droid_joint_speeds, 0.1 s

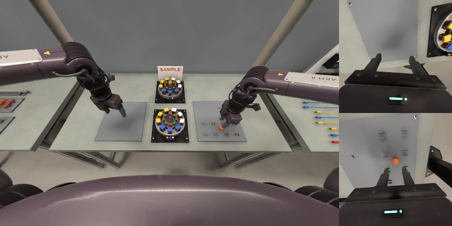R joints 112 57 -128 110 -68 4 51, 434 -289 72, -1 0 -100, -100 1 1, 37. L joints 121 54 -126 112 -73 12 -50, 447 264 144, 1 0 -100, -25 -97 0, 80. Torso joints 778. Base. Head 0 55. Camera 127 -1 610, 56 0 -83, 0 -100 0

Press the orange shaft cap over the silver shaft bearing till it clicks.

[-0.47, 0.17, 0.33, -0.14, -0.04, -0.23, -0.23, 0.66, -0.01, 0.00, -0.01, 0.00, 0.02, -0.02, 0.01, 0.28, 0.009, 0.000, 0.000, 0.00, 0.00, 0.00]
